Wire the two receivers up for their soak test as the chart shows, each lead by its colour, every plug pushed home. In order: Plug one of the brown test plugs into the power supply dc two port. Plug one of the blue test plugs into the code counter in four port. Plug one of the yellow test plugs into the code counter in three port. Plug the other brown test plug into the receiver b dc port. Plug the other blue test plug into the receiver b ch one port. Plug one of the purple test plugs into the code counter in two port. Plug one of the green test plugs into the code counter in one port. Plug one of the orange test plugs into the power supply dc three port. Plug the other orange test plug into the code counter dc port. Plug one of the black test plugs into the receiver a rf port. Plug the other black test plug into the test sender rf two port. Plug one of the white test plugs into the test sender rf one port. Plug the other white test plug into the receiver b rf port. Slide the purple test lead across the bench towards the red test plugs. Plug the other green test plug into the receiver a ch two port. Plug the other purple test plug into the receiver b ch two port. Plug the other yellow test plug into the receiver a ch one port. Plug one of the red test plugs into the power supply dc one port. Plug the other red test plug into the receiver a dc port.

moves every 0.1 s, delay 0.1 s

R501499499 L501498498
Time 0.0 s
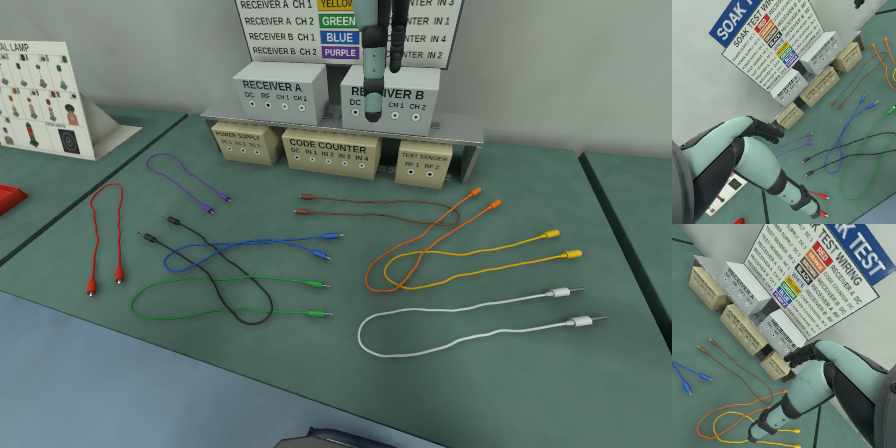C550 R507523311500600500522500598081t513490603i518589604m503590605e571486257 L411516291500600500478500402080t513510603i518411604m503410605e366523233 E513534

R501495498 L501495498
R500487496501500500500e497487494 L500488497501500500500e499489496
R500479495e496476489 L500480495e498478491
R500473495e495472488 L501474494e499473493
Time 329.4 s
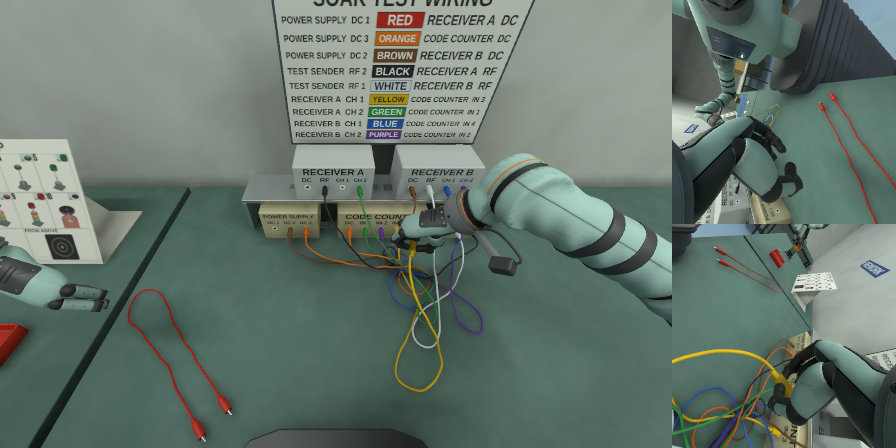C547 R530593323506598519403501525001t515529590i516547592m505538553e611573278 L410588294511594532406500533008t515476591i515446592m506464562e374512227 E500539

R455500525499486501500e454506532
R462502528499488501500
R470505532499490501500
R478509538
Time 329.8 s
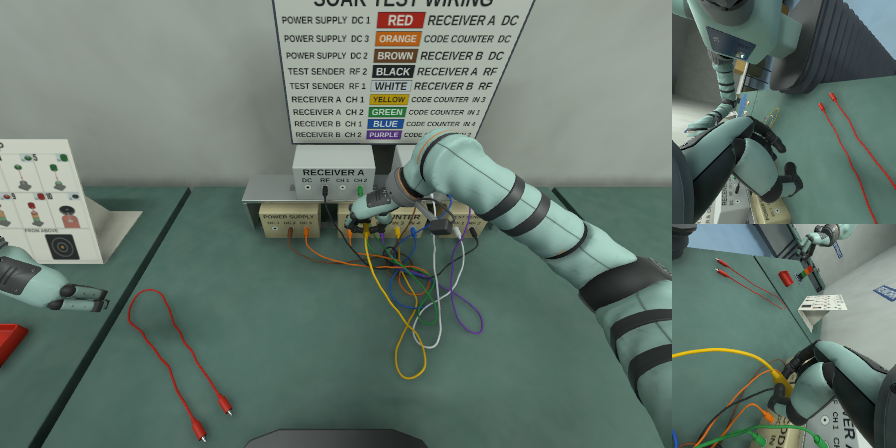C547 R511594334501599517400501505001t515529590i516547592m505538553e592575293 L410588294512594532406500533008t515476591i515446592m506464562e374512227 E500539

R484512542
R489510538
R493507531
R497504522
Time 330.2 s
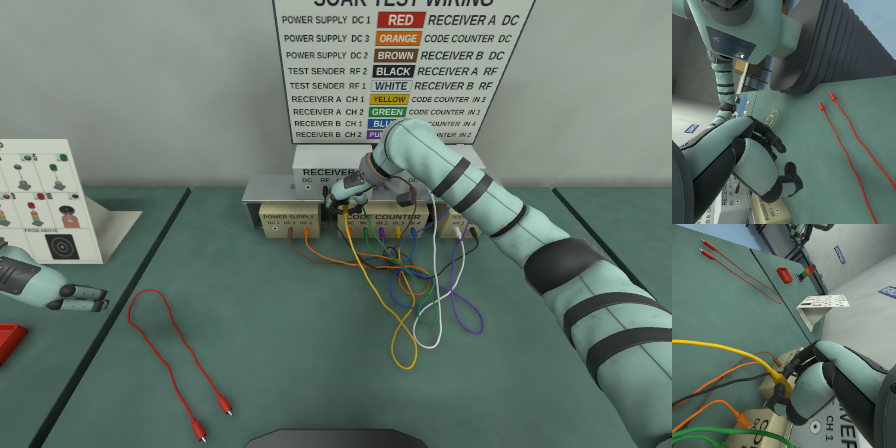C547 R503599351500599516400500500001t515529590i516547592m505538553e576575299 L410588294512594532406500533008t515476591i515446592m506464562e374512227 E500539

R500502515
R501499508
R501499503
Rt503519489i505480485
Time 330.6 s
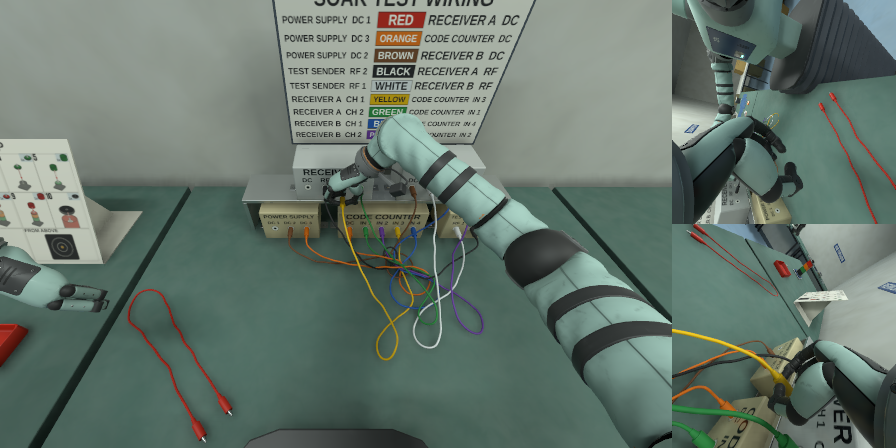C547 R502600359500599516400500500001t515529590i516547592m505538553e571573301 L410588294512594532406500533008t515476591i515446592m506464562e374512227 E500539

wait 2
R501498499
hold
R502498499
hold
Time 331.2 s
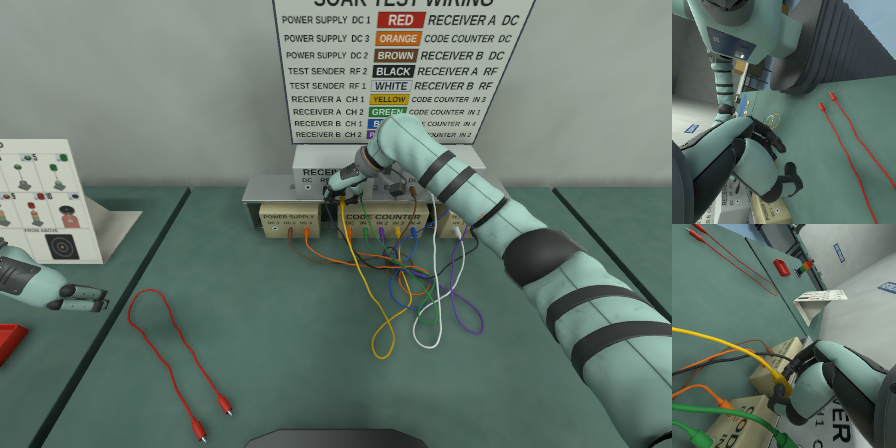C547 R502601360500599517400500500001t515528590i515547592m505538553e571573301 L410588294512594532406500533008t515476591i515446592m506464562e374512227 E500539

hold
hold
R501498504498498500500
R501497508496497500500
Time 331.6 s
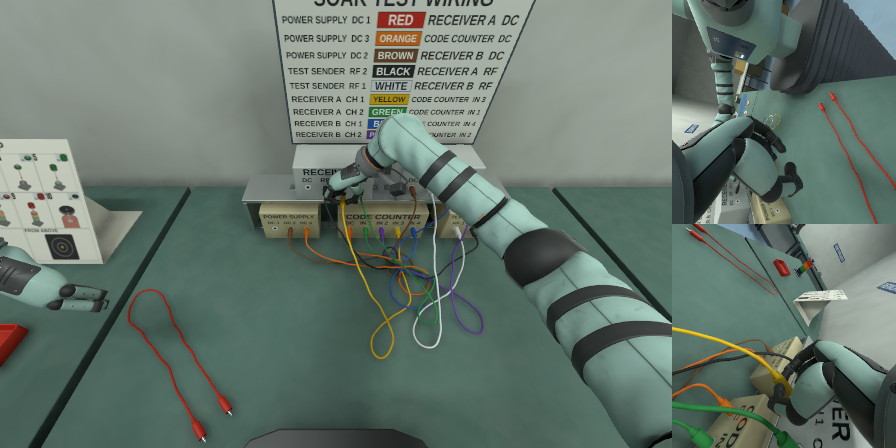C547 R502601360500599517400500500001t515528590i515547592m505538553e571573301 L410588294512594532406500533008t515476591i515446592m506464562e374512227 E500539

R500497508496498500500
R500498507
R501498505
R502498504
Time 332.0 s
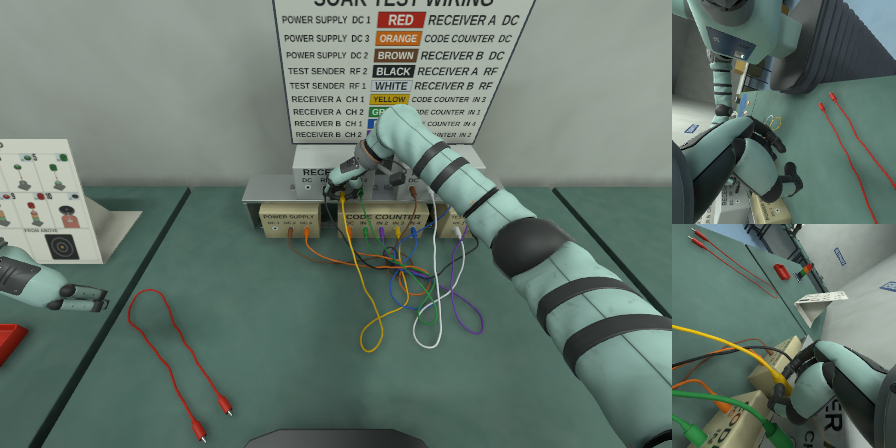C547 R502600363500599512400500497001t515528590i515547592m505538553e565570303 L410588294512594532406500533008t515476591i515446592m506464562e374512227 E500539

R501498503501501500500
R501498502502502500500
R501498501503502500500
hold
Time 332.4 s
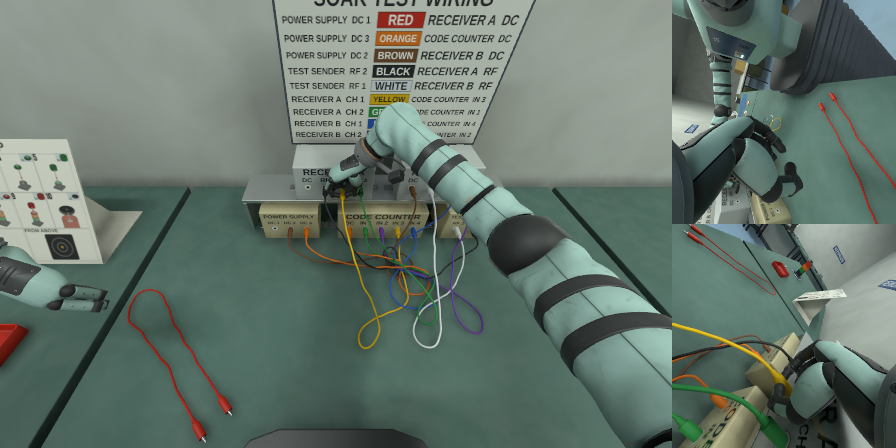C547 R502600366500599513400500498001t515528590i515547592m505538553e564569303 L410588294512594532406500533008t515476591i515446592m506464562e374512227 E500539

hold
hold
R502499501
R503499503501499501500
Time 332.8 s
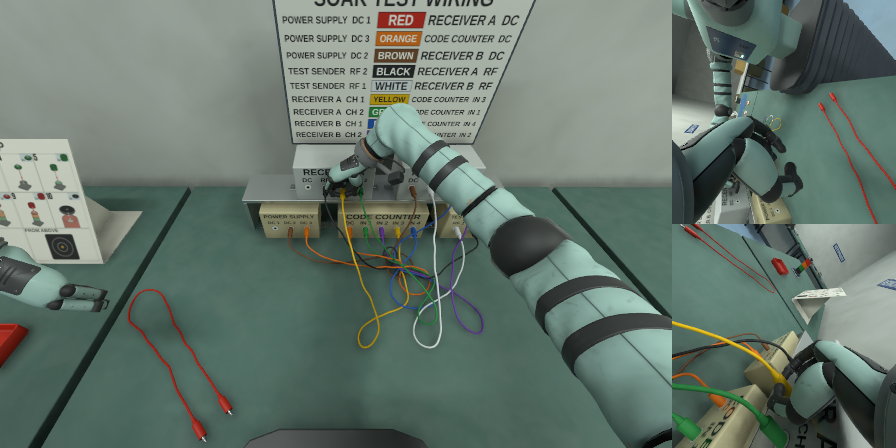C547 R502600366500599515400500499001t515528590i515547592m505538553e565569303 L410588294512594532406500533008t515476591i515446592m506464562e374512227 E500539

R502499504501498501500
R502499504502498500500
R502498504502498500500
R503498504502497500500
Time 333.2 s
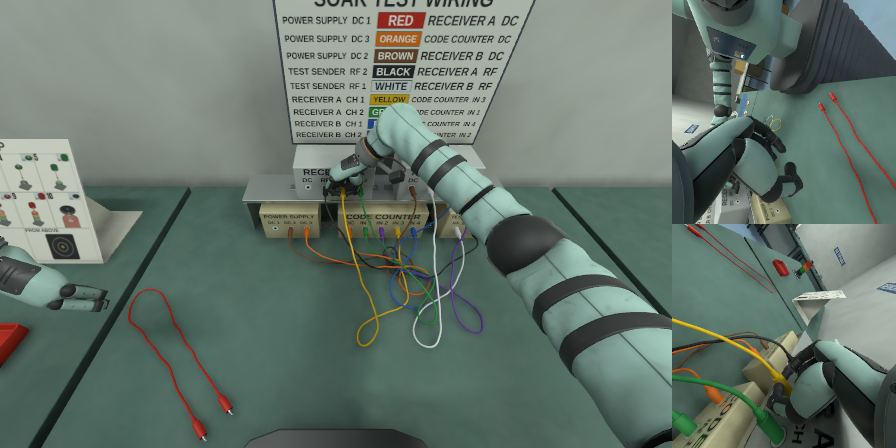C547 R502600368499599517400500496001t516528590i515547592m505538553e564569303 L410588294512594532406500533008t515476591i515446592m506464562e374512227 E500539

R503499505502497500500
R503499506502497500500
R503499506501497500500i505480483
R503499507500498500500
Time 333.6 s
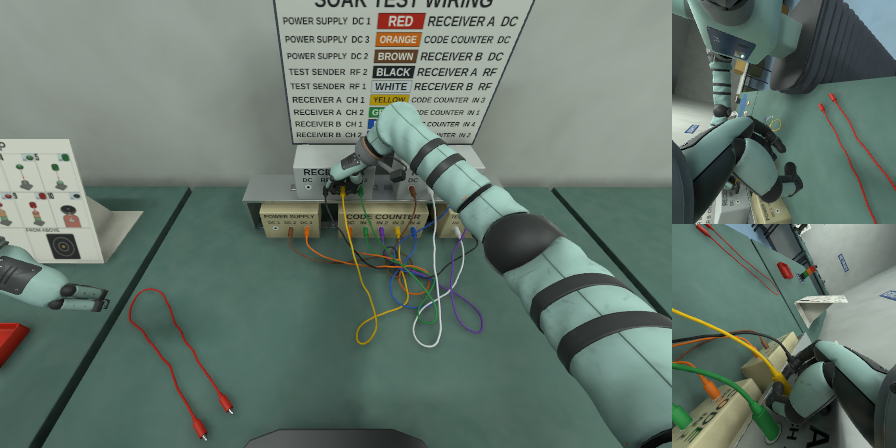C547 R502600369498598519400500491001t518529590i515547592m505538553e562568304 L411588294512594532406500533008t515476591i515446592m506464562e374513228 E500539

R503499506500499500500
R503499506t499520488i504481486
hold
hold
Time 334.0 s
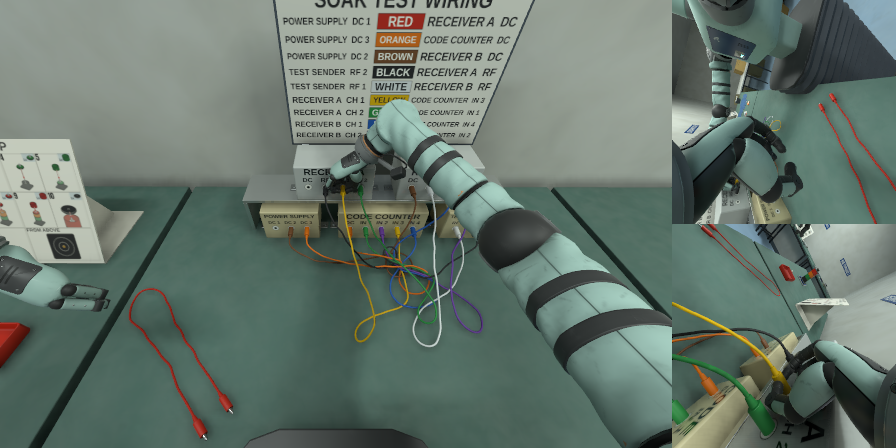C547 R502600371498598520401500489001t519529590i516547592m505538553e560567305 L411588295512594532406500533008t515476591i515446592m506464562e374513228 E500539

hold
R503500503t499510495i502489494 Lt499504500i499496500
R503499499t499500500i500499500 L502500501500501500500
R503496490t500499500i500501500 L505502498500506500500
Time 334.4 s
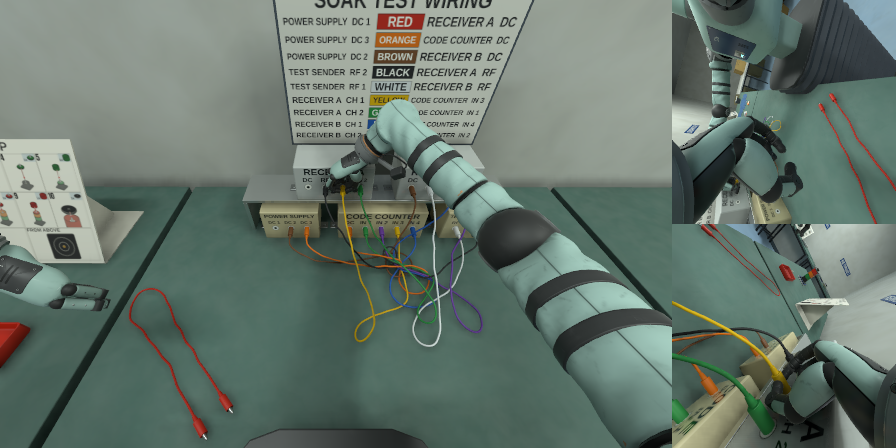C547 R502600371498598520401500489001t519529590i516547592m505538553e560567305 L411588295512594532406500533009t515476591i515445592m506464562e374513228 E500539

R503491480t500498500i500501500 L509504495500511500500
R505478470t501498500i500501499 L512506491500515500500
R510468464500499501500t501497500i500502500 L513507488500517500500
R521473462500498501500t499497500i500506499m500499504 L513508488501518500500
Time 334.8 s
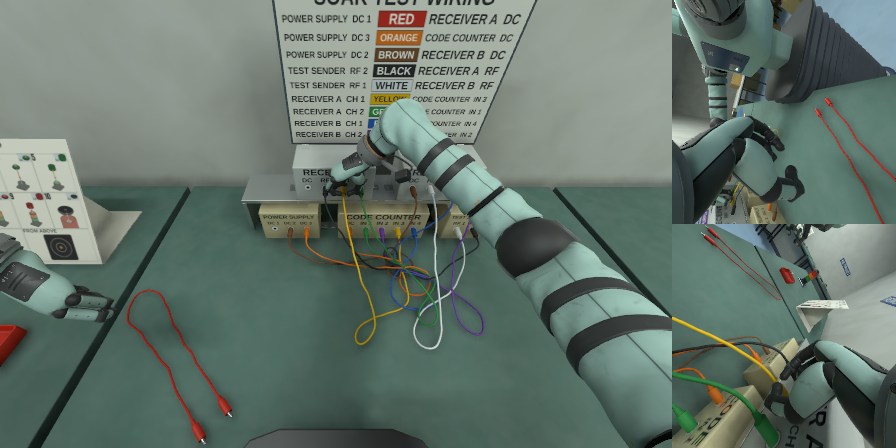C547 R503595362498598520401500490004t518527590i515549592m505538553e569570301 L414590292517594530412501547014t514479591i514442592m506464562e372516229 E500539

R533483463501497500500t497499500m500500505 L513509490500518500500
R541492466501496500500m500500506 L513509492500518501500
R544498468500496501500t497500500i499501500m500500505 L514509492500518501500
R545499468500496501500m500500504 L514509491500519500500
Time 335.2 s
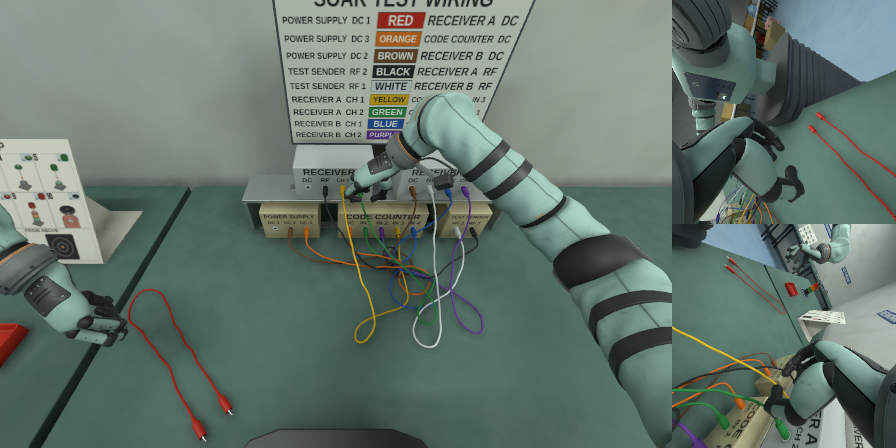C547 R513588349497597523401500487008t517525590i515554591m505537557e588571296 L419594289524594525426500568014t514479591i514442592m506464562e369525235 E500539

R545499467501496500500m500499503 L513509491500519500500
R544499467501496500500m500500502 L513509491500518500500
R544499468501496500500e535502466 L514508491500518500500
R545499468501496500500e533501463 L514509491500518501500
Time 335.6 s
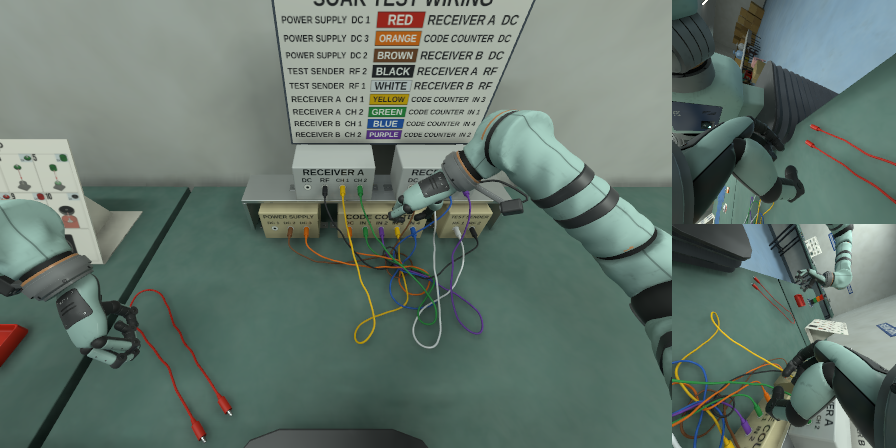C547 R535588333494596526402500481008t515525590i515555592m505536562e607573282 L425600284530594516452500588014t514480591i514442592m506464562e366537241 E500539

R545499468501496500500 L514509491500518501500
R544499468501496500500 L514509491500518500500
R544499467501496500500 L513509491500519500500
R544499467501496500500 L513509491500519500500
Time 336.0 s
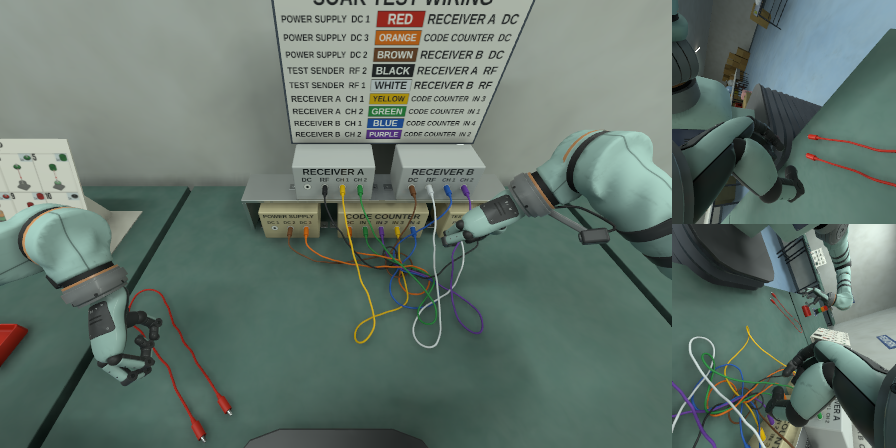C547 R554587319492596529403500475009t515524590i515555592m505537562e622572263 L431604280533594507478500598014t514480591i514442592m506464562e366548249 E500539

R544499467501496500500e518493452 L513509491500518500500
R544499468501496500500e513496453 L513509491500518500500
R543499469501496500500e509497455 L513509492500518500500
R538499471500496500500 L513509492500518500500
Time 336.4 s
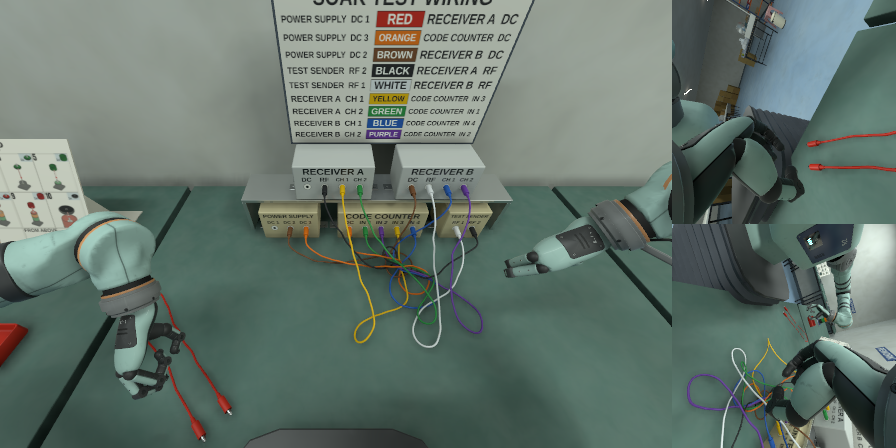C547 R573587305490594531405500470009t515524590i515555592m505537562e631569241 L437609277534594497507500600014t514480591i514442592m506464562e370556259 E500539

R532500476500497500500 L513510491500519501500
R519499486 L513510491500519500500
L513510492500518500500
L512511493500518500500
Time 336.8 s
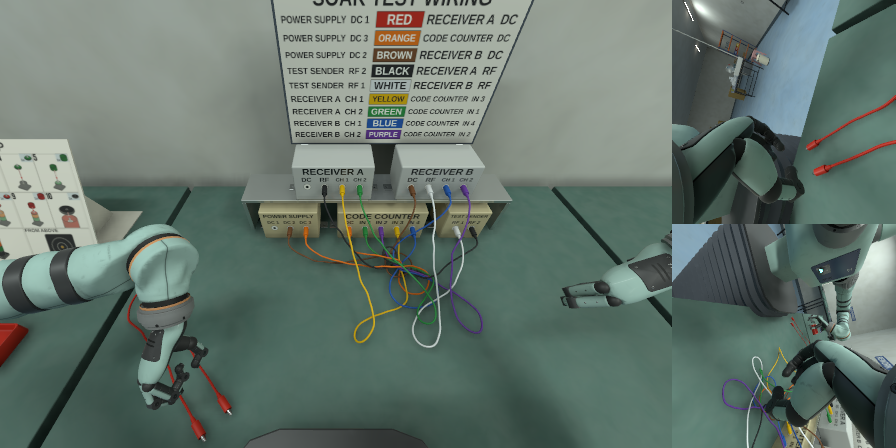C547 R586588296488594532406499466009t515524590i515555592m505537562e632570227 L442613274532594488533501595014t514480591i514442592m506464562e376563270 E500539

L510512493501518500500
L508511494501516500500
L507511495500513500500
L504513496500509500500
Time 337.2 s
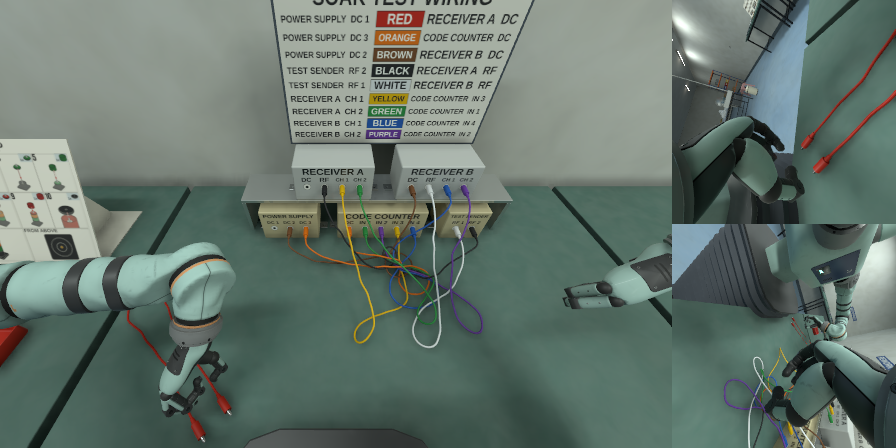C547 R587587295488594531406499466009t515524590i515555592m505537562e632569227 L448619270527594479560500580014t514480591i514442592m506464562e384567278 E500539

L501514498500505500500
L500510499
L499504499
hold
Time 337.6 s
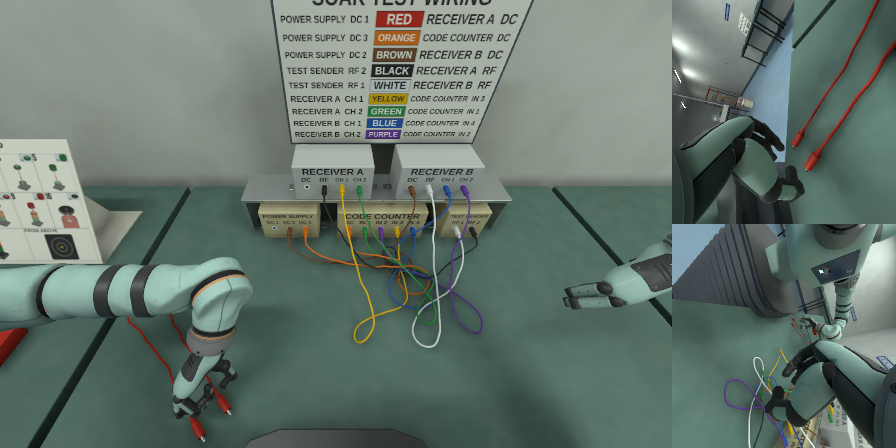C547 R587588295488594531406499466009t515524590i515555592m505537562e632569227 L449625269525594476567501574014t514480591i514442592m506464562e387570281 E500539

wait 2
L500499499
hold
R498499499
hold
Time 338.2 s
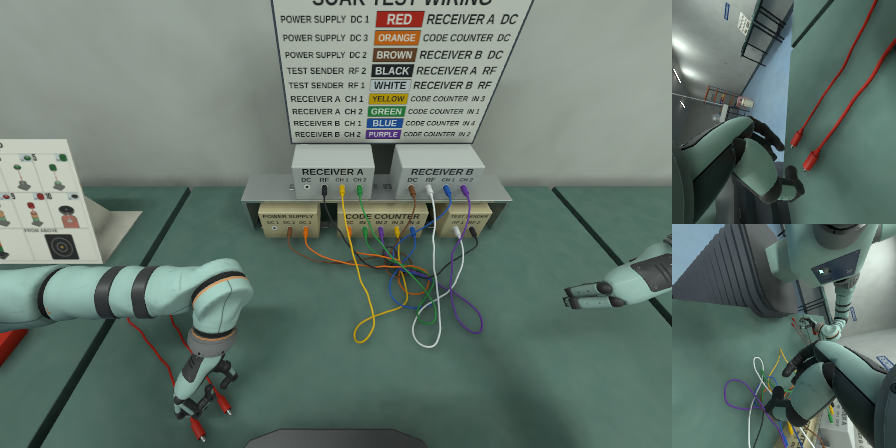C547 R587588295488594531406499466009t515524590i515555592m505537562e632569227 L449626269525594477567501574014t514480591i514442592m506464562e387570281 E500539

hold
L499499499500501500500
hold
L499500499i500501500
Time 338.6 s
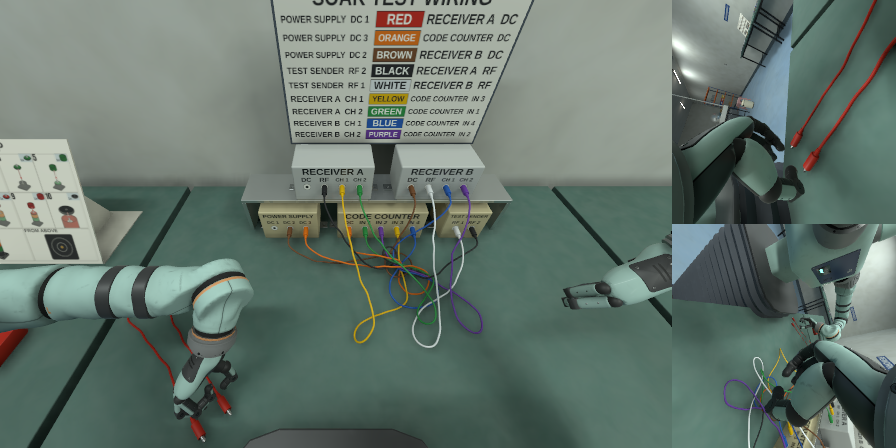C547 R586588295488594531406499466009t515524590i515555592m505537562e632569227 L449626269525594476568501574014t514480591i514442592m506464562e387570281 E500539

L499508497501501499500t500499500
L498517496501502499500
L498519497500502500500
L499517498500502500500
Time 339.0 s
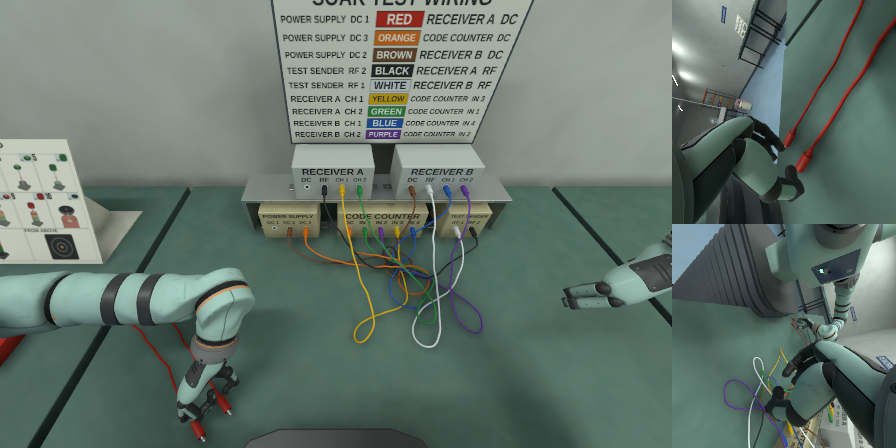C547 R586588295488594531406499466009t515524590i515555592m505537562e632569227 L449631268525594476569500572013t514479591i514442592m506464562e388572281 E500539

L499513498
R499499499 L499510499
L499507499501500500500
L499504499
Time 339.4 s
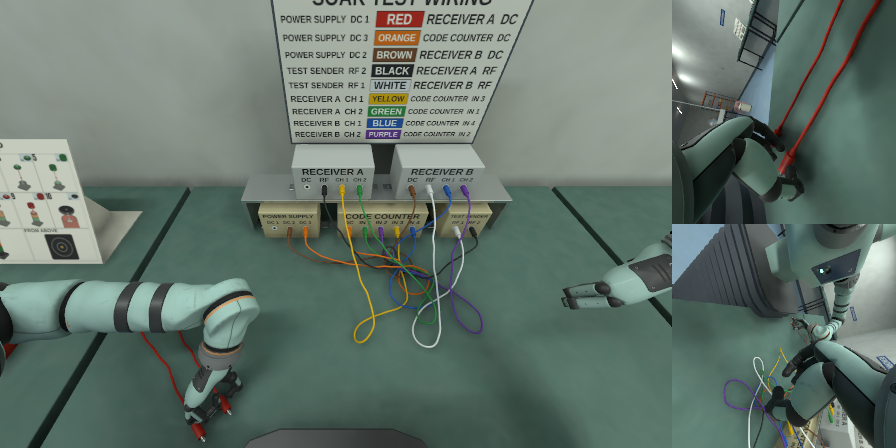C547 R586588295488594531406499466009t515524590i515555592m505537562e632569227 L449637268525594476570500571013t514479591i514442592m506464562e389575281 E500539

R499498499 L499502500
hold
L500501500
hold
L499501500
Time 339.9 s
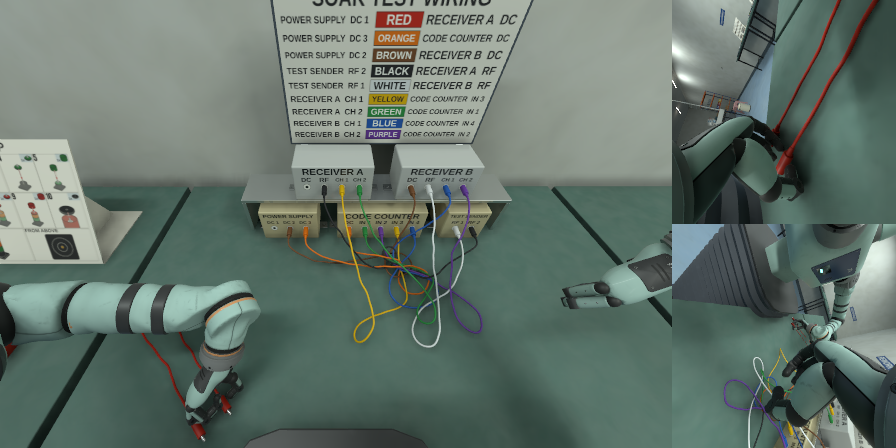C547 R586588296488594531406499466009t515524590i515555592m505537562e632569227 L448638268524594476570500571013t514478590i514443591m506464562e389575281 E500539

hold
Lt500498500i500502501
L499499500t501496500i501504501
L499497500
Lt500497500i500505500
L500498499t500498500i500505500
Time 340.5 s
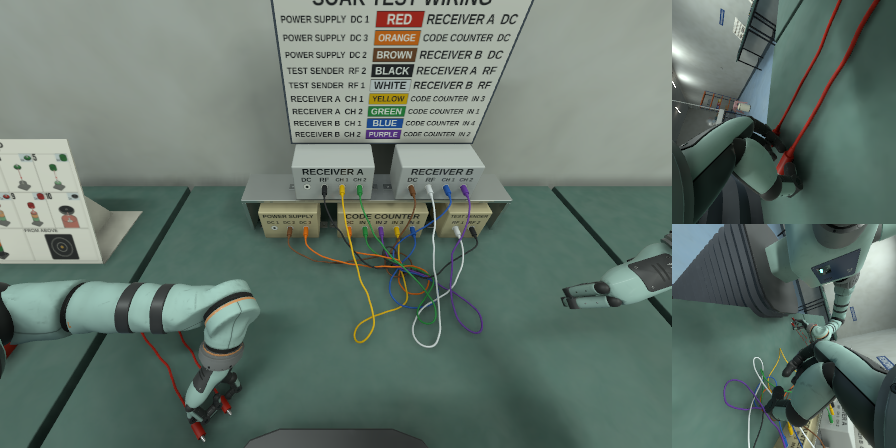C547 R586588295488594531406499466009t515524590i515555592m505537562e632569227 L448637268524594476570500571008t515475590i515446592m506464562e389575281 E500539

Lt500498500i500505500
Lt500498500i501505500
Lt500498500i501505500
Lt500501499i500501499
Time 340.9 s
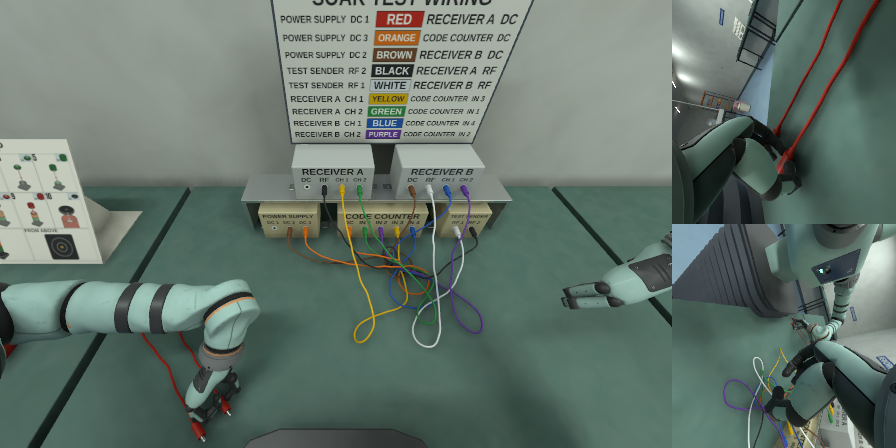C547 R586588295488594531406499466009t515524590i515555592m505537562e632569227 L449637268524594476570500571003t515473591i515451592m506464562e389575281 E500539

L499497499t500498498i500503497m500500499
L499494499t501495497i501505496m500500497
L499491499t501494497
L499489499t501493498i501506498m500500497
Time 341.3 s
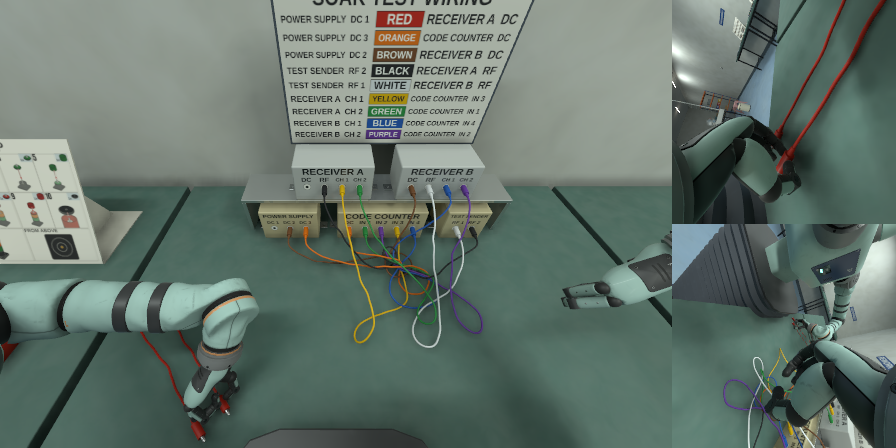C547 R586588295488594531406499466009t515524590i515555592m505537562e632569227 L448636268524594476570500571003t515473590i515452591m506464560e389574281 E500539

Lm500500497
L500497499
Li501507497m500500497
hold
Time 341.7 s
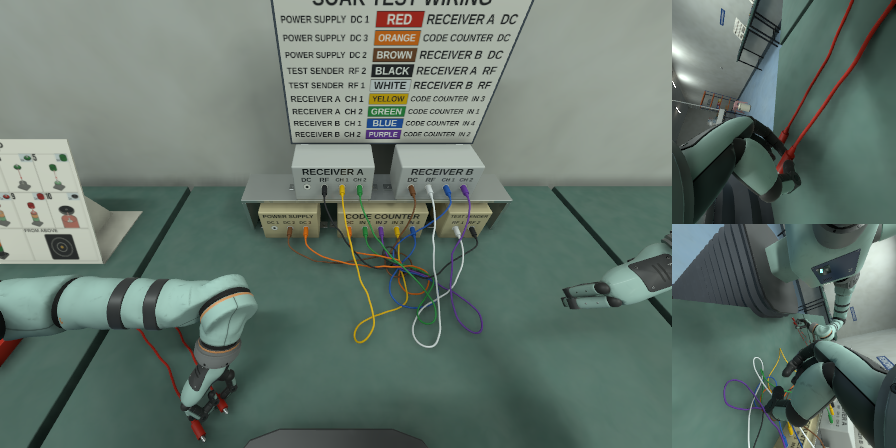C547 R586588295488594531406499466009t515524590i515555592m505537562e632569227 L449633268524594476570500571002t515473590i515452592m506464557e388573281 E500539

L499498499t501491496i502509495m500500497
L499491499500498500500t501485492i503514491m500499498
L499483500500494500500t502480488i504518487
L500482504501489500500i504518486m500499499
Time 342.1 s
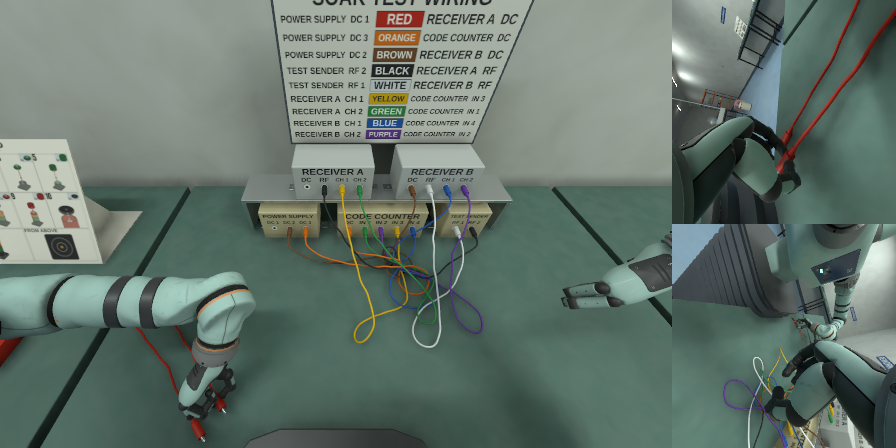C547 R586588295488594531406499466009t515524590i515555592m505537562e632569227 L448632268525594477569500572002t515473590i516452592m506463554e388572281 E500539

L500484509501485501500t503479487i504519486m500499499
L501487513500483501500i504519486
L502489516500482501500t503480488
L502490517501482501500
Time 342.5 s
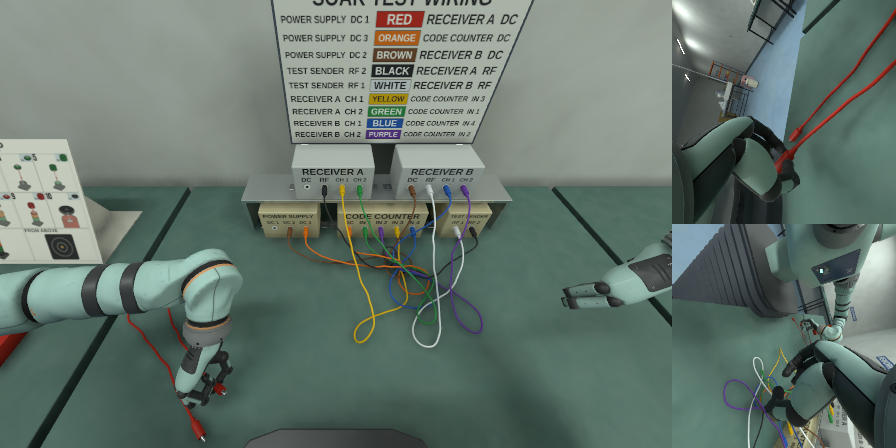C547 R586588295488594531406499466009t515524590i515555592m505537562e632569227 L449625273528595484549500587001t515471590i516453592m506462553e384570278 E500539

L501492518501481501500
L502493519500481501500
L502494519500481501500
L502494518501482501500
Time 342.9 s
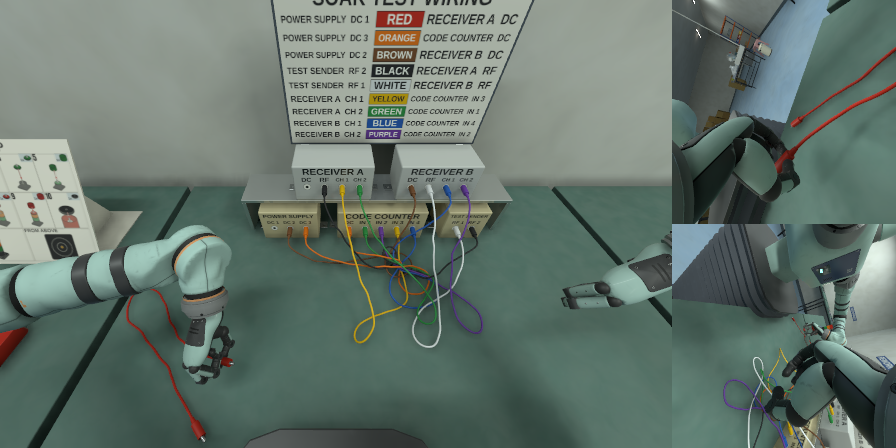C547 R586588295488594531406499466009t515524590i515555592m505537562e632569227 L450621282530595493522500598001t515471590i516453592m506462553e382570275 E500539

L502494518501482501500e499507495
L502494519500481501500
L503495519500481501500
L503495519500482501500
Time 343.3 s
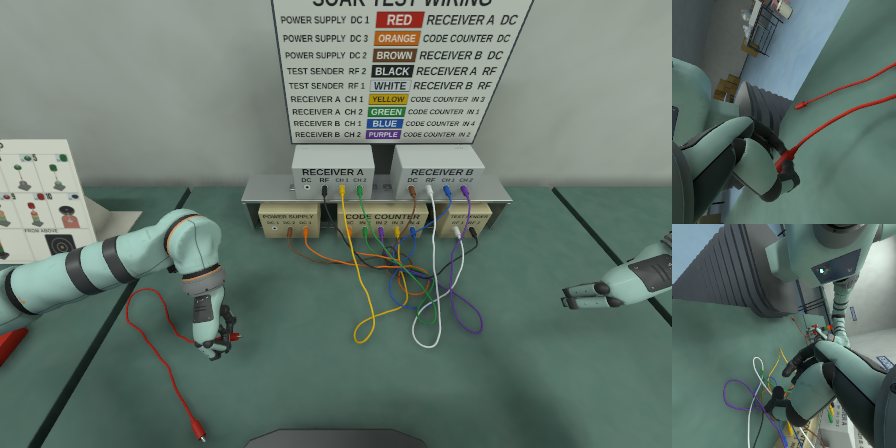C547 R586588295488594531406499466009t515524590i515555592m505537562e632569227 L451619292528596502493500600001t515471590i516453592m506462553e382573273 E500539

L502494519500482501500
L502494519500481501500
L503494519500481501500
L503494519500481501500
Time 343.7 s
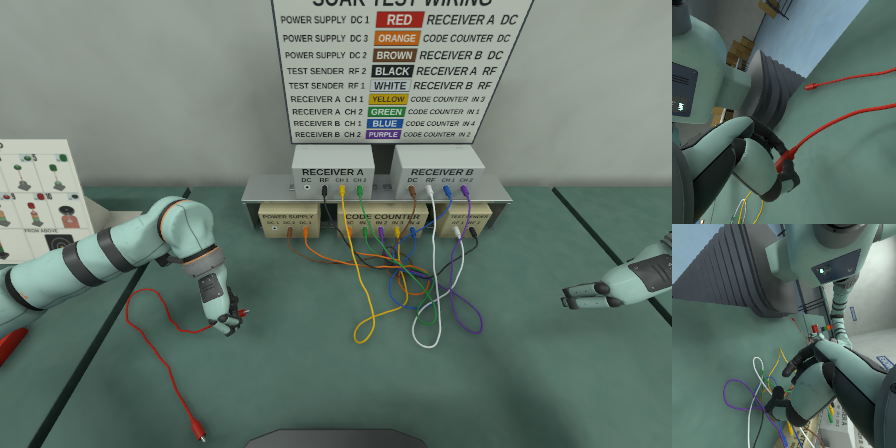C547 R586588295488594531406499466009t515524590i515555592m505537562e632569227 L453617301525596509465501594001t515471590i516453592m506462553e382575273 E500539

L503494519500482501500
L502494519500482501500
L502494519500481501500
L503494519499481501500
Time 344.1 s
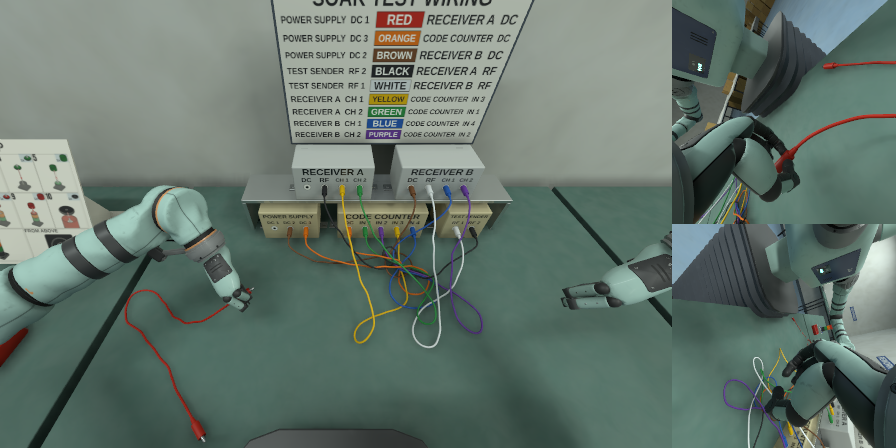C547 R586588295488594531406499466009t515524590i515555592m505537562e632569227 L454616309520597514442501582001t515471590i516453592m506462553e383577273 E500539

L503494519499481501500
L503494519500482501500
L503495520500482501500e507508502
L502495519499481501500
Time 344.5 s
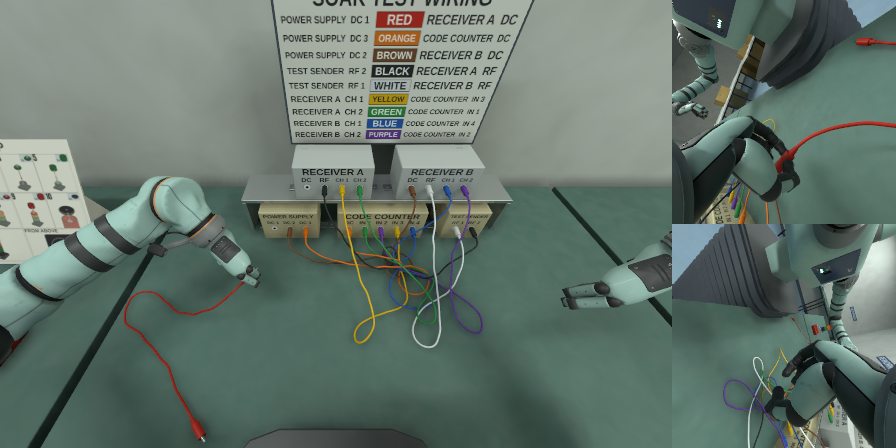C547 R586588295488594531406499466009t515524590i515555592m505537562e632569227 L455613318514598517421501562001t515471590i516453592m506462553e385579274 E500539

L502496519499481500500
L503497520500482500500
L503498520500482501500
L502500519499481500500
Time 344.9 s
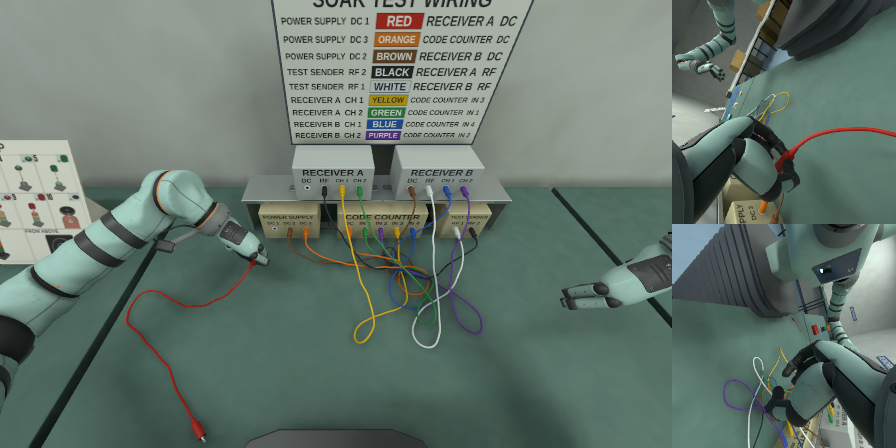C547 R586588296488594531406499466009t515524590i515555592m505537562e632569227 L456613329507598518406500533001t515471590i516453592m506462553e388582276 E500539

L502503519499481500500
L502505516500484500500
L502507514500487500500
L500517518500490500500
